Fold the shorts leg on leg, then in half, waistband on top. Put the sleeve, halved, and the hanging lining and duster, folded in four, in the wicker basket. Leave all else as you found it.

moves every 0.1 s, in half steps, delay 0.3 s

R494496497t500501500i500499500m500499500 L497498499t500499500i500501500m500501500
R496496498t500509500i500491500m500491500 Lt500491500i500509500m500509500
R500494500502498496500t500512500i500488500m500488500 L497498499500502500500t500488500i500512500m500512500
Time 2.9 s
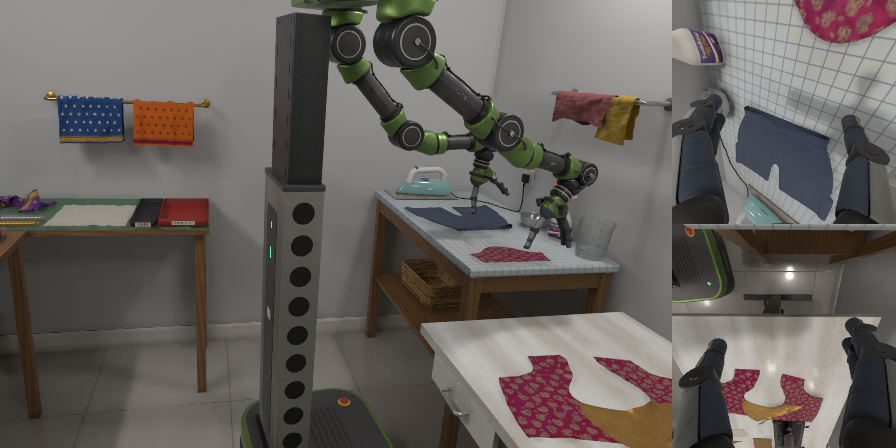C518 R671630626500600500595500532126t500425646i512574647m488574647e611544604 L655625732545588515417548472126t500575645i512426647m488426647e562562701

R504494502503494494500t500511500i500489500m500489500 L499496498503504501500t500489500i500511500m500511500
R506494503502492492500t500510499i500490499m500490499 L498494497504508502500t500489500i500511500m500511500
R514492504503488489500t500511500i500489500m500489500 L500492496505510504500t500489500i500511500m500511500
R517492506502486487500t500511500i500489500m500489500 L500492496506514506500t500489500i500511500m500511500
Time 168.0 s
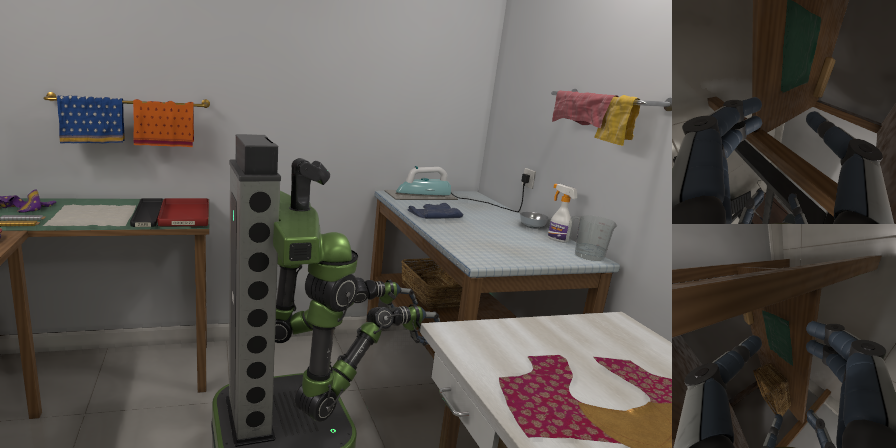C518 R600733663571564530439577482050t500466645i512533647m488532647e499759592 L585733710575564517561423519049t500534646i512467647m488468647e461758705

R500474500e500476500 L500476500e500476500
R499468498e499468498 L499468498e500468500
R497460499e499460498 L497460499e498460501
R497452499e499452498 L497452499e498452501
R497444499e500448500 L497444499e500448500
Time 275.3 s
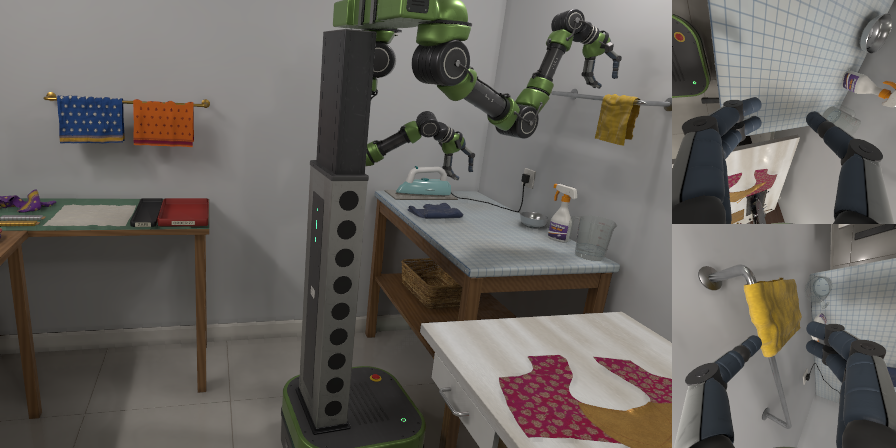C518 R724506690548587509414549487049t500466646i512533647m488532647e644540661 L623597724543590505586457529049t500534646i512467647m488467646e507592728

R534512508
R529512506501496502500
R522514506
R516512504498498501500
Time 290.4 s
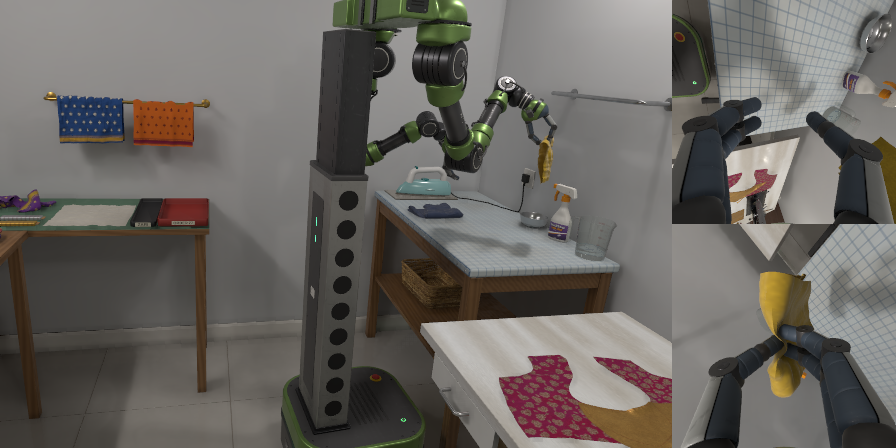C518 R686566704538590480420543543000t500491643i512503645m488504645e608573667 L623597724543590505586457529049t500534646i512467647m488467646e508592727

R483582539524506537500
R483580539524506537500
R484578537523508535500
R483574535521508532500
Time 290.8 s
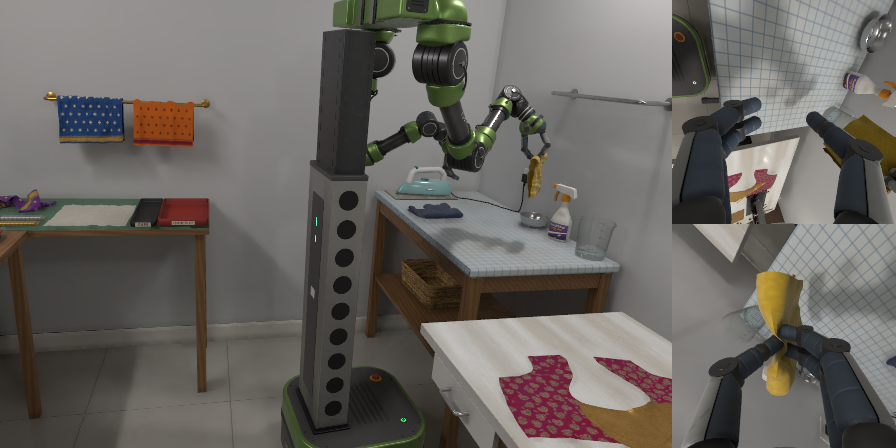C518 R683581711518598489416521549000t500491643i512503645m488504645e610572667 L623597724543590505586457529049t500534646i512467647m488467646e508592727

R484572532520510528500
R485568530517512522500
R484564525514516517500
R482560522512520514500
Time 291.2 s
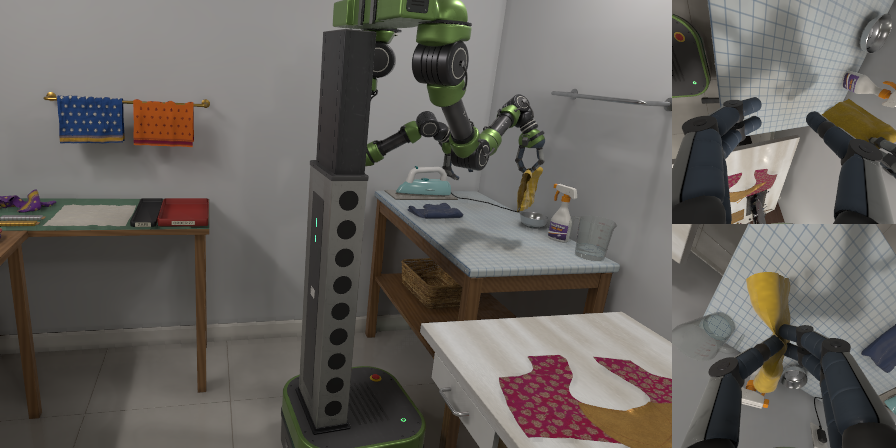C518 R680594717499600500416499555000t500491643i512503645m488504645e613570667 L623597724543590505586457529049t500534646i512467647m488467646e507592727

R483558519511526512500
R482556517511532512500
R481554515510538510500
R482548513509542508500
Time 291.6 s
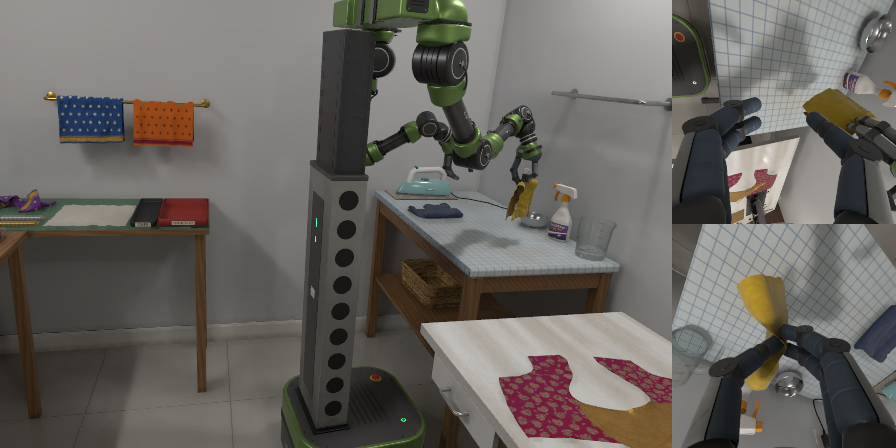C518 R678603722490599507422488561000t500491643i512503645m488503645e613570667 L623597724543590505586457529049t500534646i512467647m488467646e507592728

R483544510508542507500
R484536509507540505500
R485532506506538503500
R486526503504534502500
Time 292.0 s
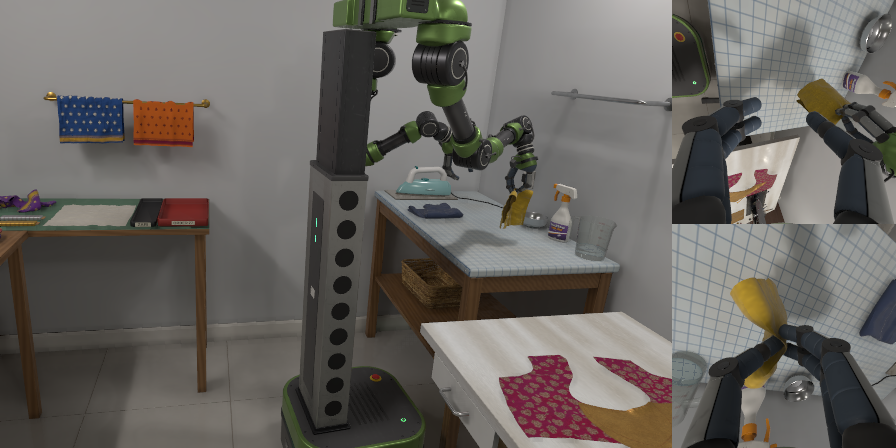C518 R675612725487598515438480576000t500491643i512503645m488503645e614570667 L623597724543590505586457529049t500534646i512467647m488467646e507592727

R488520502503530501500
R489516501501524502500
R491512500500520500500
R493508500500514500500
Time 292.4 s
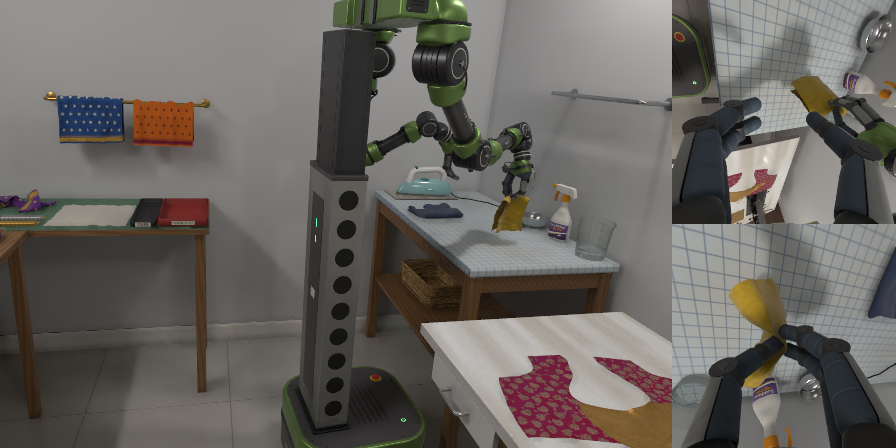C518 R672618726490597521458476588000t500491643i512503645m488503645e613571666 L623597724543590505586457529049t500534646i512467647m488467646e507592727

R495504499500510500500
hold
R497500499
hold
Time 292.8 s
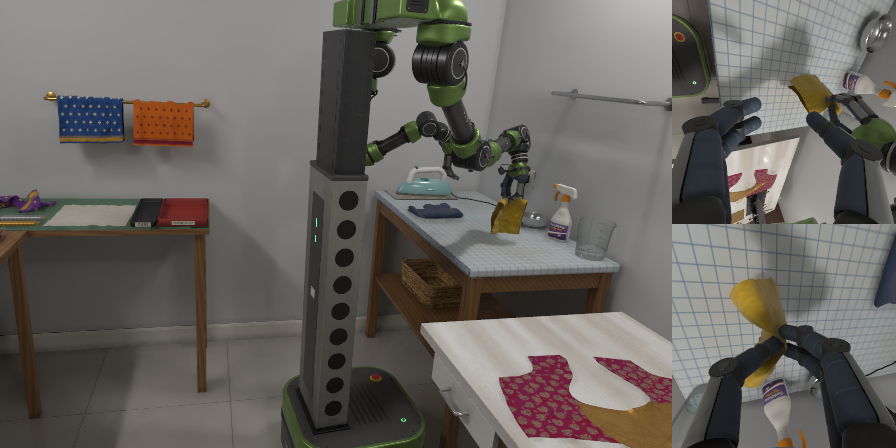C518 R672620727492597522466476591000t500491643i512503645m488503645e613571666 L623597724543590505586457529049t500534646i512467647m488467646e507592727

hold
hold
hold
hold
hold
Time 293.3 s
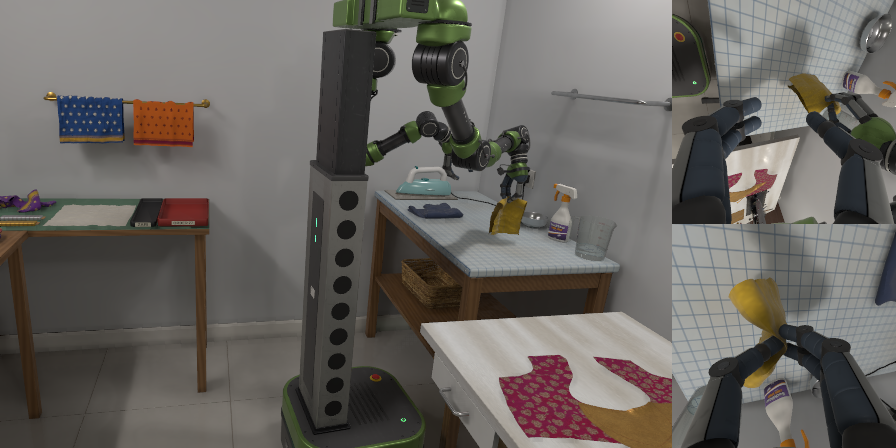C518 R671620727492597522468476592000t500491643i512503645m488503645e613571666 L623597724543590505586457529049t500534646i512467647m488467646e507592727

R498500497502500499500
R500502496
R499506494503500501500
R500510493503500501500
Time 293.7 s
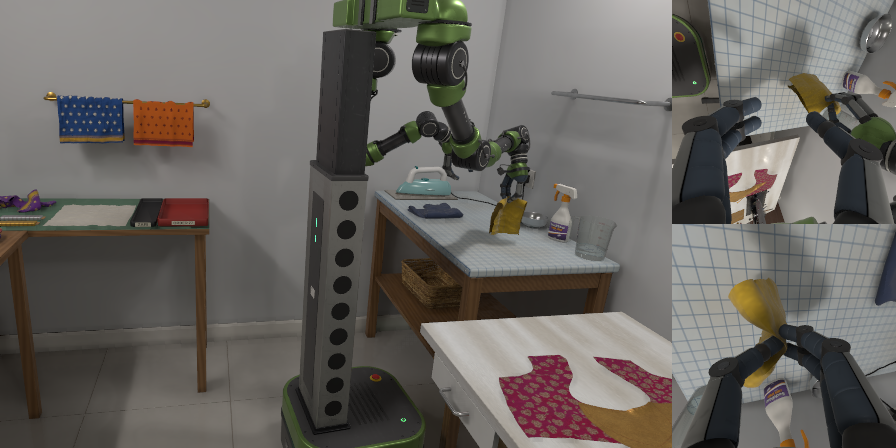C518 R671620727492597522467476591000t500491643i512503645m488503645e613571666 L623597724543590505586457529049t500534646i512467647m488467646e507592727

R500516491505500501500
R502522487505500501500
R502526483508500502500
R503530477508500502500
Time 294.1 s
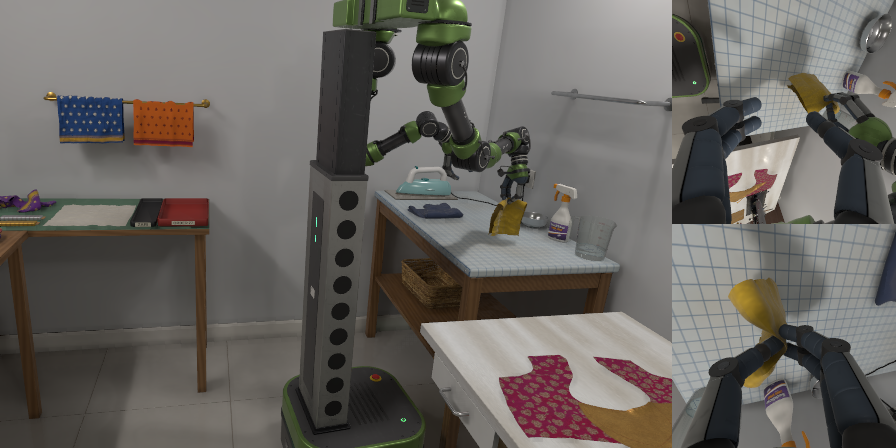C518 R671622726491597524467474591000t500491643i512503645m488503645e612572665 L623597724543590505586457529049t500534646i512467647m488467646e507592727

R504532475508500502500
R505532472508500502500
R506530467508500502500
R508530461508500502500
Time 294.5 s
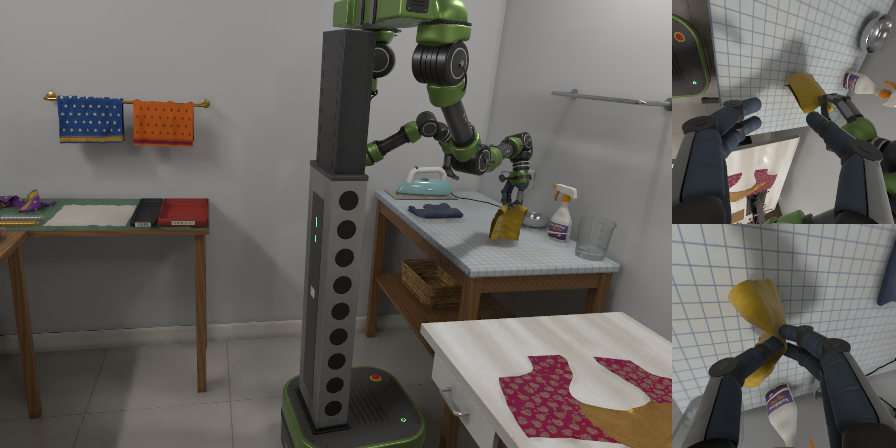C518 R672627723490595528468470590000t500491643i512503645m488503645e612574662 L623597724543590505586457529049t500534646i512467647m488467646e507592727

R509528460508500502500
R510528457508500502500
R511528455508500502500
R511530455508500502500
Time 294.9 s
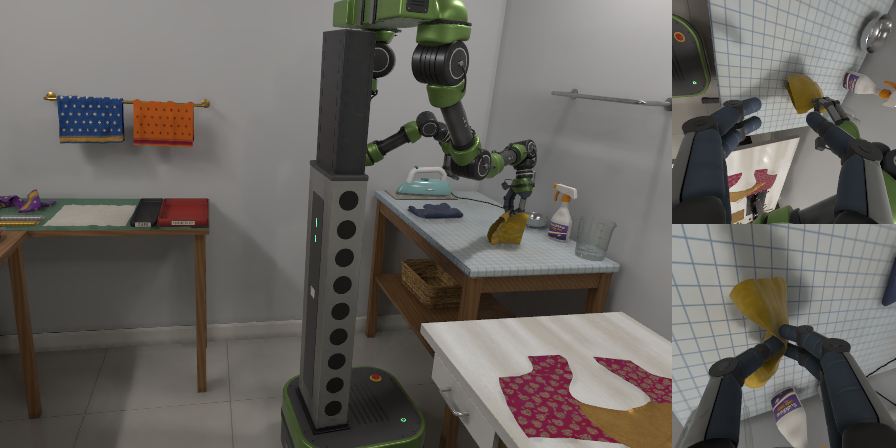C518 R674632718488594533468465588000t500491643i512503645m488503645e611577657 L623597724543590505586457529049t500534646i512467647m488467646e507592727

R511532455508500502500
R510532457508500502500
R509534456506500503500
R509532456505500501500
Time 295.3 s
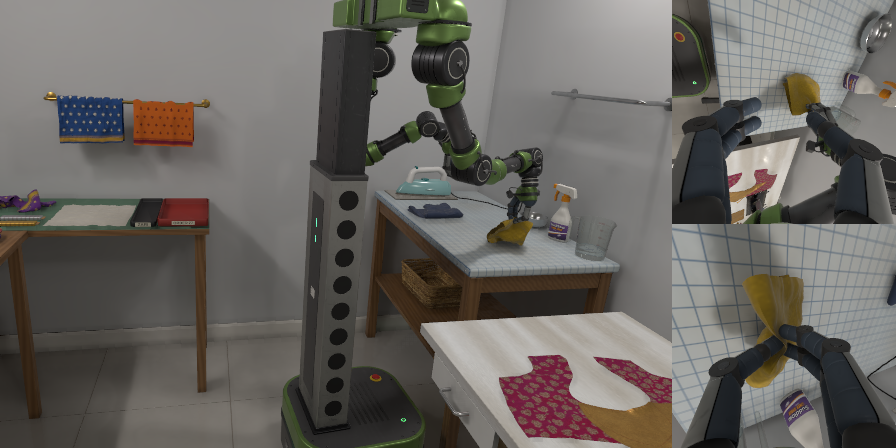C518 R676638711487592537469461587000t500491643i512503645m488503645e610580651 L623597724543590505586457529049t500534646i512467647m488467646e508592727

R509534456505500501500
R509534456505500501500
R510532457505500501500
R510530457
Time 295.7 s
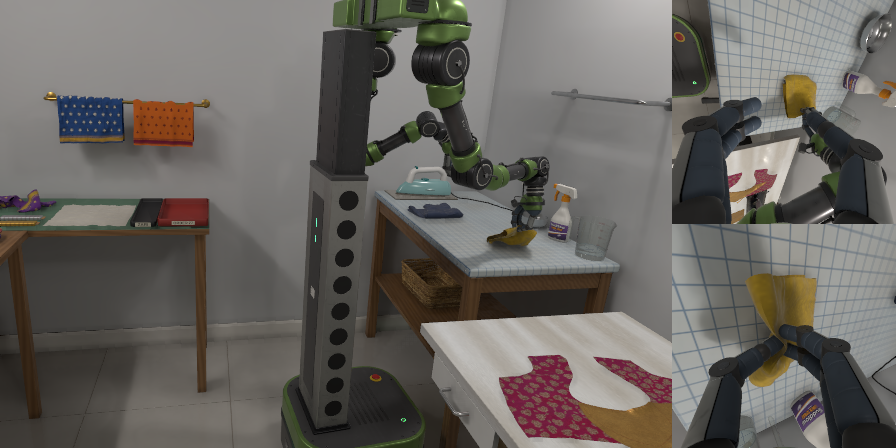C518 R678643704485590540469457585000t500491643i512503645m488503645e610582647 L623597724543590505586457529049t500534646i512467647m488467646e508592727

R507530457503500501500
R507528457503500501500
R508528458
R509526460
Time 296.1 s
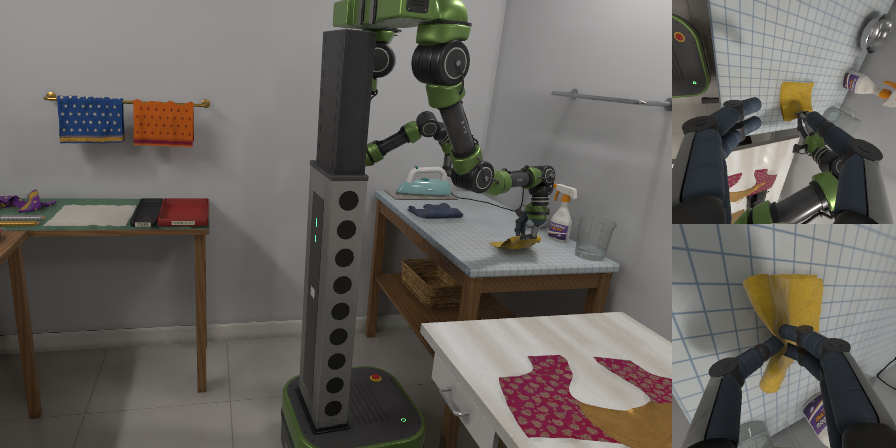C518 R680649697484589542470455584000t500491643i512503645m488503645e610584643 L623597724543590505586457529049t500534646i512467647m488467646e508592727

R509524463502500499500
R506520467
R505516472
R503512477
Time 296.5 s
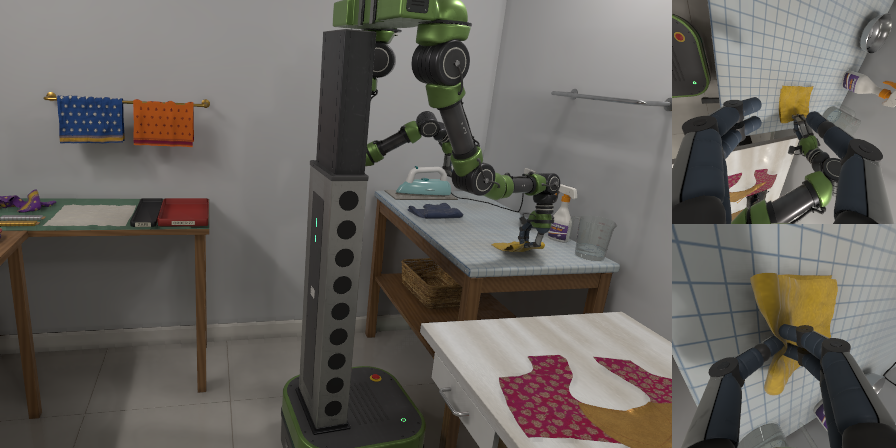C518 R681653691484589543470454583000t500491643i512503645m488503645e610584641 L623597724543590505586457529049t500534646i512467647m488467646e508592727

R502508483
R500506488
hold
hold
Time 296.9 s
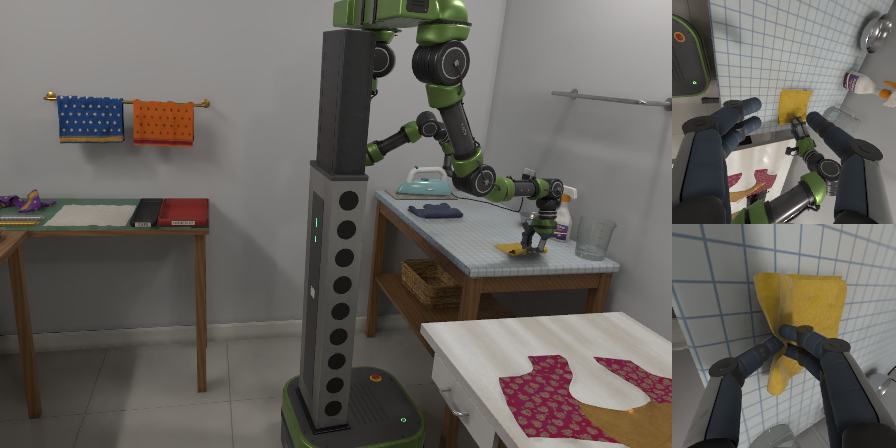C518 R683656686484588544470453583000t500491643i512503645m488503645e610585638 L623597724543590505586457529049t500534646i512467647m488467646e508592727

hold
hold
hold
R500498500
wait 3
R499498498
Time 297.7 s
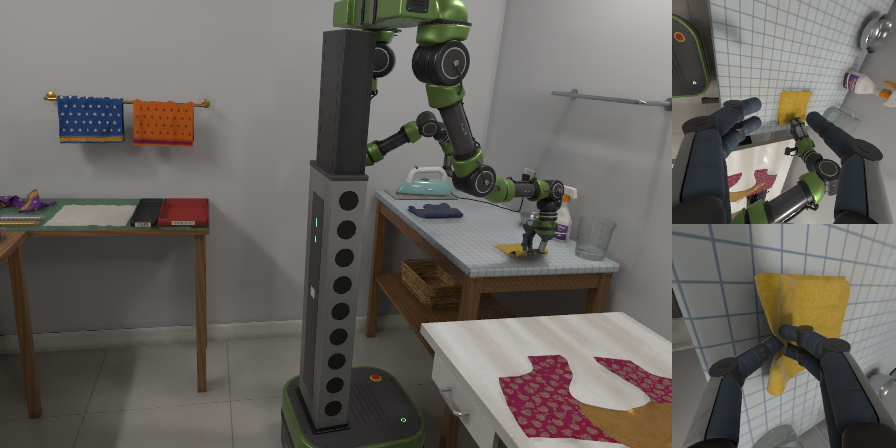C518 R683657686484589544470453583000t500491643i512503645m488503645e610585638 L623597724543590505586457529049t500534646i512467647m488467646e508592727

R500498496t500504498i500497498m500498499
R500498493t500496501i500507501m500507501
R500496493t500494502i500510501m500510502
R500496491t500487502i500517501m500517501
R501496490t500494502i500508501m500508501
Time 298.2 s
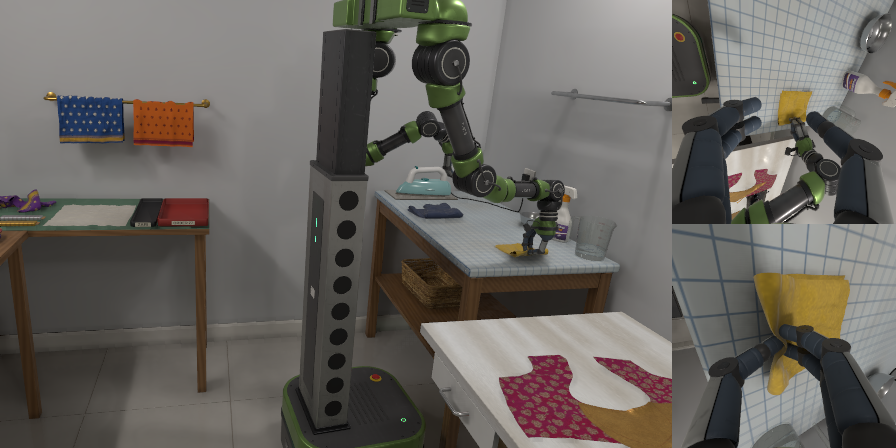C518 R683657685484588544470453583000t500491643i512504645m488505645e610585638 L623597724543590505586457529049t500534646i512467647m488467646e508592727

R501496490t500490501i500511501m500511501
R503496489t500496500i500505500m500504500
R504494486t500492500i500508500m500508500
R504492484t500497500i500503500m500503500
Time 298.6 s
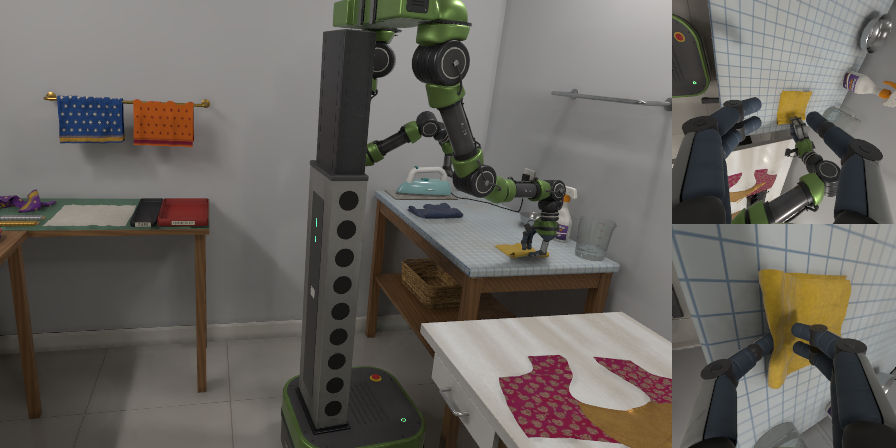C518 R684656684484588544470453583020t500481646i512518647m488518647e610585637 L623597724543590505586457529049t500534646i512467647m488467646e508592727

R503490482t500494500i500506500m500506500
R503486482t500497500i500504500
R502480480t500495500i500506500m500506500
R503474482m500504500
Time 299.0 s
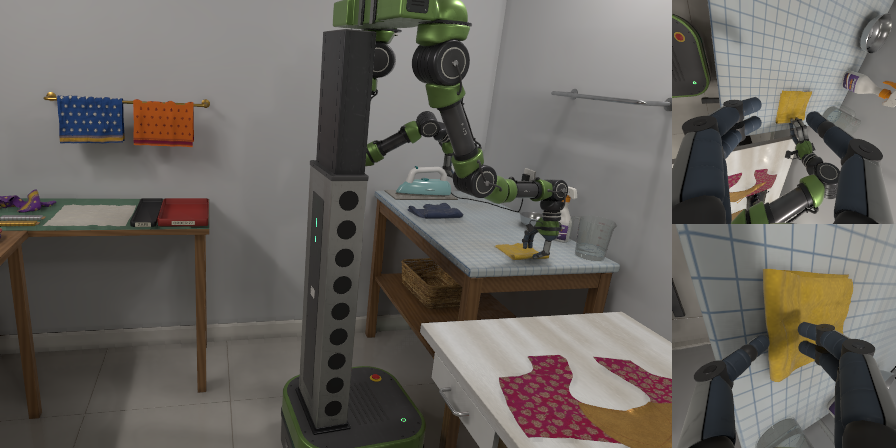C518 R685655682484588544470453583033t500474646i512524647m488524647e610585636 L623597724543590505586457529049t500534646i512467647m488467646e508592727

R504466486t500495500i500505500m500505500
R502460492
R500456496t500497500i500503500m500503500
R497456499501500502500
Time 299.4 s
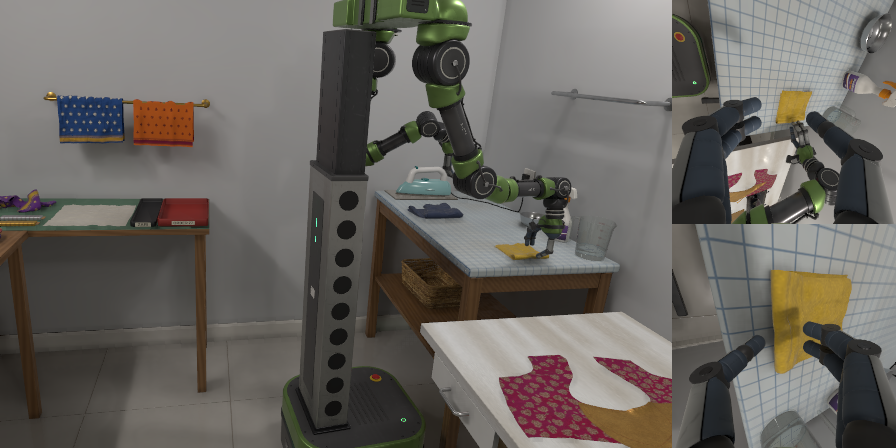C518 R686652679484588544470453583044t500469646i512530647m488530647e610586635 L623597724543590505586457529049t500534646i512467647m488467646e508592727

R497462502
R497468502
R498480501500500500500
R498488501
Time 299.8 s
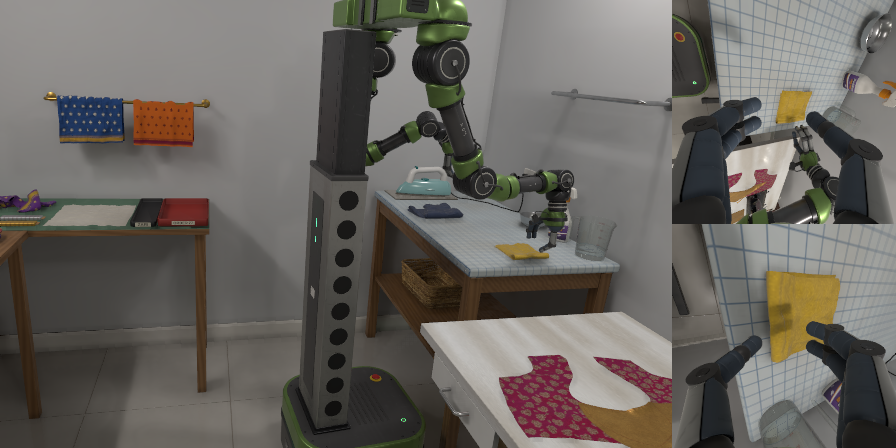C518 R686645679484588544470453583049t500466646i512533647m488532647e610586635 L623597724543590505586457529049t500534646i512467647m488467646e508592727

hold
hold
hold
L500500500
